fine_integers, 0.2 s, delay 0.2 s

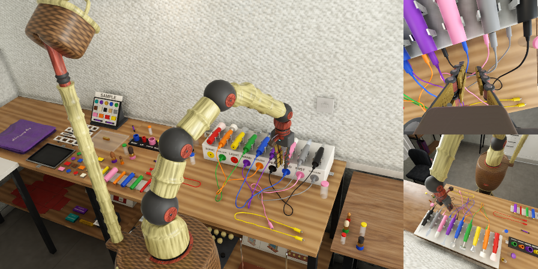R 661 -225 145, 2 0 -100, -24 -97 0, 23. Base. Camera -702 -671 1319, 70 44 -57, 46 -88 -11
66149,-22532,14455,31175,-3798,250,2252,0,0,0

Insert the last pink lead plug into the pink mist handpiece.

59047,-23436,16867,28339,-13627,-75,2252,8,0,2
